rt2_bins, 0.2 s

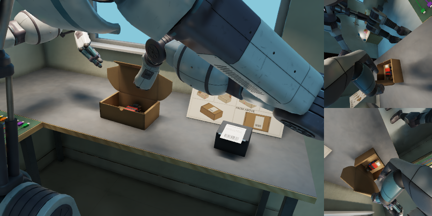R 566 -57 239, 87 45 -20, -36 32 -88, 29, tips 21 23 153, 22 91 154, 9 54 93. L 671 213 223, 29 -54 -79, 89 46 1, 27, tips 21 -25 153, 22 -91 155, 8 -54 93. Base. Camera -349 -413 575, 86 26 -44, 31 -95 5

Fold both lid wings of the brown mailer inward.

0 127 117 129 134 155 124 195 128 130 128 128 128 128 128 128 128 128 128 128 128 128 128 197 128 128 128 128 128 128 128 128 128 128 128 128
